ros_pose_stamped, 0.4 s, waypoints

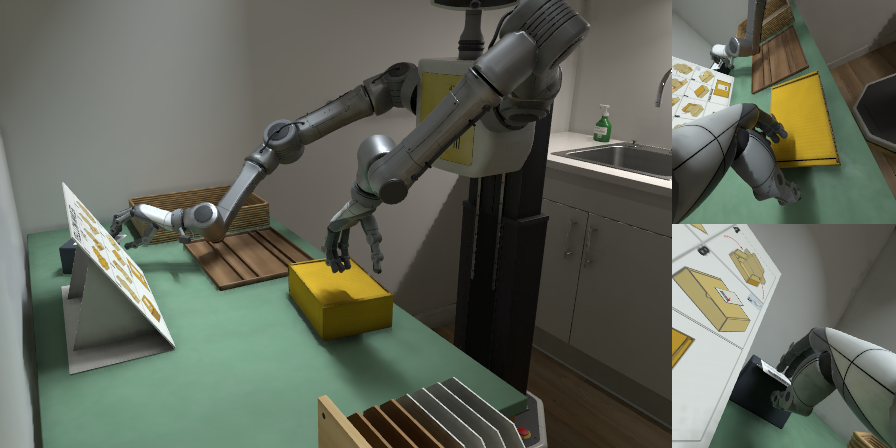R 898 -361 879, 66 -39 -64, 56 -32 76, 29, tips 15 28 134, 25 73 135, 7 73 135, -11 74 131. L 528 246 953, -7 23 -97, -31 92 24, 75, tips 11 -5 134, 25 -96 136, 7 -97 135, -11 -98 131. Base. Camera 1070 1127 1396, -46 -83 -33, -88 48 0
right_pose: {position: {x: 0.8982, y: -0.3609, z: 0.8787}, orientation: {x: 0.786, y: 0.452, z: 0.209, w: 0.366}}
right_gripper: {position: 0.0291}
right_thumb: {thumb_x: 0.0149, thumb_y: 0.0280, thumb_z: 0.1338}
right_index: {index_x: 0.0247, index_y: 0.0733, index_z: 0.1353}
right_middle: {middle_x: 0.0068, middle_y: 0.0734, middle_z: 0.1350}
right_ring: {ring_x: -0.0115, ring_y: 0.0742, ring_z: 0.1311}
left_pose: {position: {x: 0.5278, y: 0.2458, z: 0.9529}, orientation: {x: 0.160, y: -0.980, z: -0.121, w: 0.017}}
left_gripper: {position: 0.0751}
left_thumb: {thumb_x: 0.0112, thumb_y: -0.0054, thumb_z: 0.1340}
left_index: {index_x: 0.0249, index_y: -0.0964, index_z: 0.1356}
left_middle: {middle_x: 0.0067, middle_y: -0.0969, middle_z: 0.1351}
left_ring: {ring_x: -0.0114, ring_y: -0.0976, ring_z: 0.1314}
base: {forward: 0.0000, left: 0.0000, turn_left: 0.000}

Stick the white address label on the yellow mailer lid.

right_pose: {position: {x: 0.9018, y: -0.3631, z: 0.8798}, orientation: {x: 0.786, y: 0.452, z: 0.211, w: 0.366}}
right_gripper: {position: 0.0297}
right_thumb: {thumb_x: 0.0150, thumb_y: 0.0279, thumb_z: 0.1338}
right_index: {index_x: 0.0247, index_y: 0.0740, index_z: 0.1359}
right_middle: {middle_x: 0.0068, middle_y: 0.0733, middle_z: 0.1350}
right_ring: {ring_x: -0.0115, ring_y: 0.0745, ring_z: 0.1312}
left_pose: {position: {x: 0.5275, y: 0.2455, z: 0.9531}, orientation: {x: 0.160, y: -0.980, z: -0.120, w: 0.017}}
left_gripper: {position: 0.0749}
left_thumb: {thumb_x: 0.0116, thumb_y: -0.0050, thumb_z: 0.1340}
left_index: {index_x: 0.0249, index_y: -0.0969, index_z: 0.1357}
left_middle: {middle_x: 0.0067, middle_y: -0.0966, middle_z: 0.1351}
left_ring: {ring_x: -0.0115, ring_y: -0.0978, ring_z: 0.1315}
base: {forward: 0.0000, left: -0.0001, turn_left: 0.000}
